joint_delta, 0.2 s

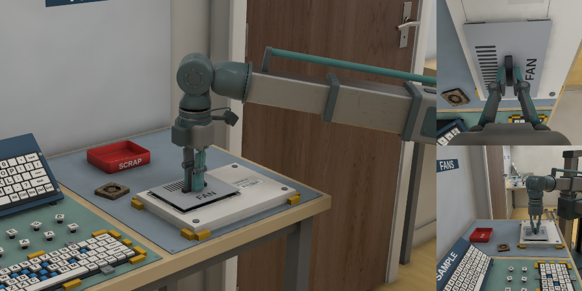R joints 73 99 136 136 0 -99 -42, 262 -690 52, 0 0 -100, 51 86 0, 11. Torso joints 502. Base. Camera 1542 -230 653, -89 -29 -36, -31 95 2

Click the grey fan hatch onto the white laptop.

R500499500500500501500489 B500500500
